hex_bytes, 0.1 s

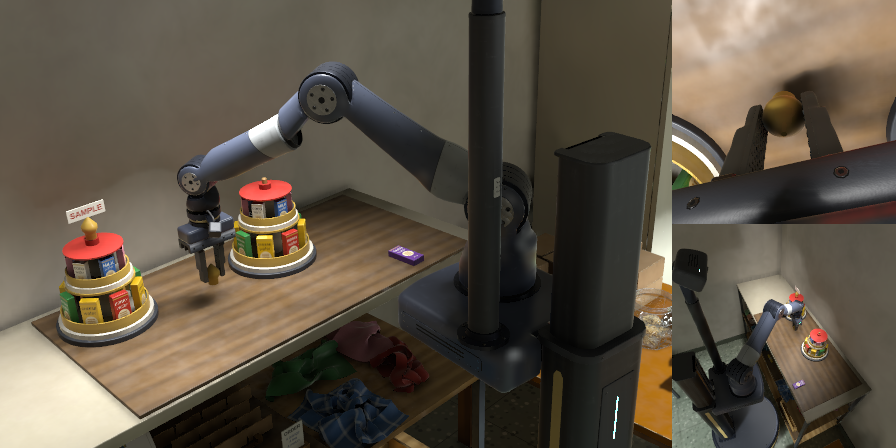R -315 812 1548, 0 100 0, -76 0 -65, 30. Base. Camera 890, -3 42 91, 100 6 0

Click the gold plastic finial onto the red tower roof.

7BB7336FB7F780A727CB5800800800
